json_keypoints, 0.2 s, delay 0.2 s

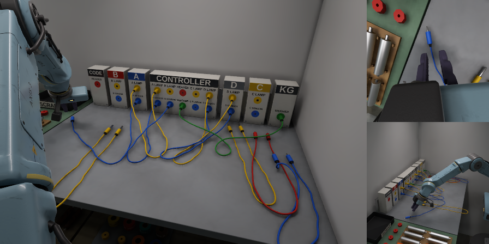R 658 451 892, 42 30 -86, 60 -80 1, 21. Base. Camera 37 -130 1238, 86 21 -47, 25 -97 1
{"arm": {"points": [607.7, 414.8, 995.2, 645.5, 467.1, 891.9, 669.7, 434.4, 892.3]}, "base": [0.0, 0.0, 0.000]}

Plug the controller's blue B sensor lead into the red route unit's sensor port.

{"arm": {"points": [608.3, 418.8, 991.7, 645.9, 471.7, 888.7, 670.4, 439.3, 889.0]}}
